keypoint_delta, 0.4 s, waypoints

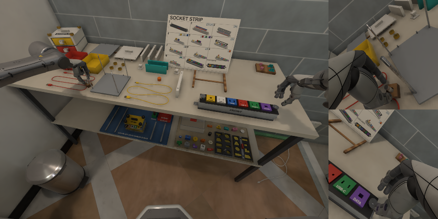R 496 410 418, 1 100 0, 15 0 99, 28, tips 15 28 134, 25 73 136, 7 73 135, -11 43 71. L -443 475 643, 0 100 0, -22 0 -97, 13, tips 15 -30 134, 17 -71 136, 7 -47 75, -11 -43 70. Base. Camera 1368, 0 75 66, 100 0 0

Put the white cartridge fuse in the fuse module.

R500500499500499501500499501t500500501i500500500m500500500r500500500 L503500497497500498499500506t500501500i499500499m500500503r500500501 B500500500
